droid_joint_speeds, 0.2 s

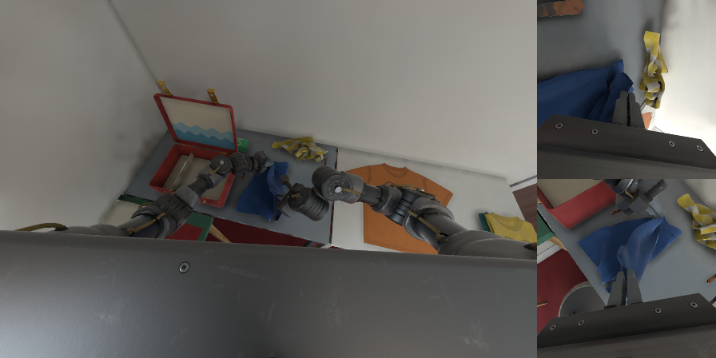R joints 39 22 -74 121 -71 -67 99, 391 -34 162, 44 34 -83, 79 -59 17, 5. L joints 27 10 -38 65 -32 -23 111, 608 23 71, 49 -59 -64, 41 -50 77, 2. Torso joints 885. Base. Head 3 61. Camera 115 4 803, 48 3 -88, 5 -100 0

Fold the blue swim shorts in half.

[-0.09, 0.17, -0.02, 0.18, 0.46, -0.11, -0.37, 0.94, 0.11, -0.11, -0.02, -0.03, -0.05, -0.08, 0.03, 1.00, -0.001, 0.000, 0.000, 0.00, 0.00, 0.00]
